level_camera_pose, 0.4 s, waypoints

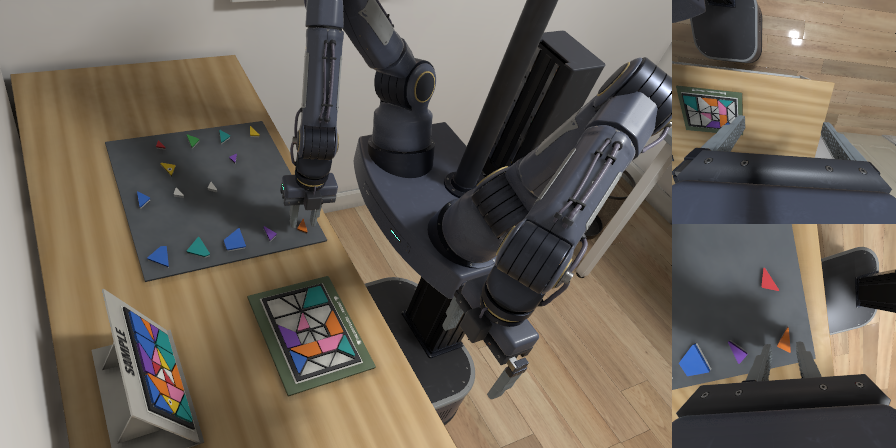R 86 963 933, 0 100 0, 97 0 25, 34. L 323 728 472, 0 100 0, 43 0 -90, 110. Base. Camera 1000, 12 71 69, 99 -16 0
R522741483500600500597500525034 L581682368500600500543500410110 B500500500

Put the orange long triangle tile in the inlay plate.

R521745483500600500597500525034
